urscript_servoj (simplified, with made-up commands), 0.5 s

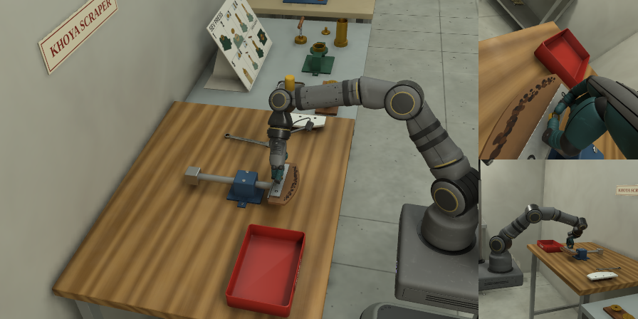R joints 36 38 36 74 16 78 -100, 516 -2 73, 1 0 -100, 0 100 0, 4, tips 15 26 90, 15 48 92, 5 38 52. Torso joints 462. Base. Camera 273 1031 1023, 25 -73 -63, -96 -28 -6
servoj([0.6340, 0.6674, 0.6288, 1.2894, 0.2762, 1.3590, -1.7452])
rq_move(243)
set_thumb([0.015, 0.026, 0.090])
set_index([0.015, 0.048, 0.092])
set_middle([0.005, 0.038, 0.052])
set_torso([0.462])
set_base([0.000, 0.000, 0.0000])

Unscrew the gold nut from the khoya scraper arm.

servoj([0.5127, 0.8562, 0.6494, 0.9934, 0.1190, 1.6786, -1.9693])
rq_move(255)
set_thumb([0.015, 0.033, 0.087])
set_index([0.017, 0.041, 0.088])
set_middle([0.005, 0.038, 0.053])
set_base([0.000, 0.000, -0.0002])
